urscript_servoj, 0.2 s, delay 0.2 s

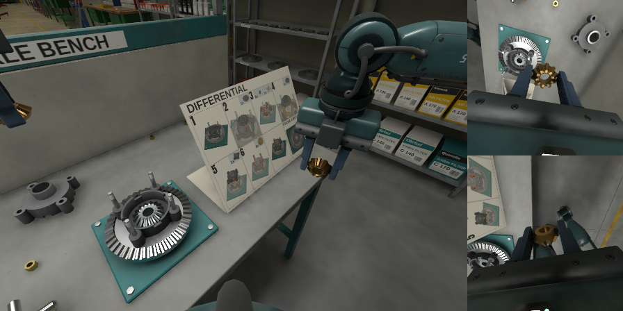R joints 114 44 -99 113 -71 91 -82, 398 -160 209, 0 -1 -100, -50 -87 0, 42. L joints 133 63 -103 100 -66 112 -6, 393 336 327, -1 0 -100, 71 71 -1, 42. Torso joints 356. Base. Camera 115 0 474, 77 0 -64, 0 -100 0
servoj([1.9940, 0.7667, -1.7230, 1.9735, -1.2404, 1.5905, -1.4330]) # right
rq_move(158) # right
servoj([2.3153, 1.0993, -1.7892, 1.7391, -1.1480, 1.9562, -0.0966]) # left
rq_move(157) # left
set_torso([0.356])
set_base([0.000, 0.000, 0.0000])

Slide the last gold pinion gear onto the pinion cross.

servoj([1.9945, 0.7701, -1.7225, 1.9756, -1.2411, 1.5897, -1.4338]) # right
rq_move(181) # right
servoj([2.3160, 1.0964, -1.7888, 1.7387, -1.1471, 1.9574, -0.0945]) # left
rq_move(179) # left
set_base([-0.009, 0.023, 0.2578])
